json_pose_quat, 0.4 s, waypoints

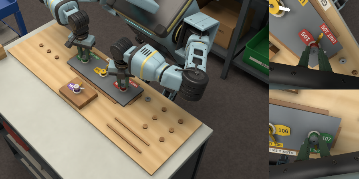R 409 -130 61, 0 0 -100, 41 -91 0, 23. L 407 130 61, 0 0 -100, -60 80 0, 23. Base. Camera 1026 804 1097, -46 -45 -76, -70 72 0
{"right": {"position": [0.409, -0.130, 0.061], "rotation": [0.002, 0.977, 0.212, -0.001], "gripper": 0.023}, "left": {"position": [0.407, 0.130, 0.061], "rotation": [0.001, -0.315, 0.949, 0.000], "gripper": 0.023}, "base": [0.000, 0.000, 0.000]}

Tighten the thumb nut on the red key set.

{"right": {"position": [0.409, -0.129, 0.061], "rotation": [0.001, 0.971, -0.240, 0.000], "gripper": 0.019}, "left": {"position": [0.407, 0.130, 0.060], "rotation": [0.001, 0.130, 0.991, 0.001], "gripper": 0.019}}
